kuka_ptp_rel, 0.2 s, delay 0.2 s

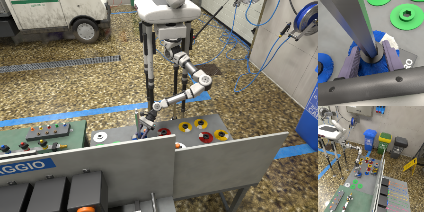R joints -30 76 111 111 -24 -38 121, 714 -342 93, 47 -63 -62, -80 -59 0, 42. Torso joints 668. Base. Camera 1588 -380 1079, -75 15 -65, 21 98 -2

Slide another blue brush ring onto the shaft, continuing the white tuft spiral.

PTP_REL {A1 0.02, A2 0.19, A3 -0.06, A4 0.08, A5 -0.17, A6 -0.02, A7 -0.02}
GRIP(72.4)
